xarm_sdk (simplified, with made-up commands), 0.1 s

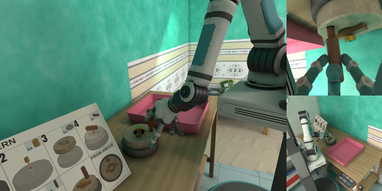R 379 354 143, 79 0 -62, 55 45 70, 83, tips 0 -108 135, 112 -36 129, 12 15 152, 12 -17 93, -18 -5 151. Base. Camera -72 804 489, 69 -63 -34, -70 -71 -10
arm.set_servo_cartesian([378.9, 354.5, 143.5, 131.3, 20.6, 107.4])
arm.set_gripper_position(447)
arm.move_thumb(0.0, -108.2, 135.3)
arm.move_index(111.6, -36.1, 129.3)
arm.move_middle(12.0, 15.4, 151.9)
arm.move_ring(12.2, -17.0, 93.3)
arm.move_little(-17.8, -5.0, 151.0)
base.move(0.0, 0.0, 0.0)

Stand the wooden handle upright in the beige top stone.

arm.set_servo_cartesian([381.4, 354.1, 141.5, 131.3, 20.6, 107.4])
arm.set_gripper_position(365)
arm.move_index(111.4, -36.3, 129.5)
arm.move_middle(3.4, 7.5, 147.3)
arm.move_ring(12.4, -17.0, 93.0)
arm.move_little(-9.2, 0.8, 146.8)
base.move(0.1, 0.2, 0.0)
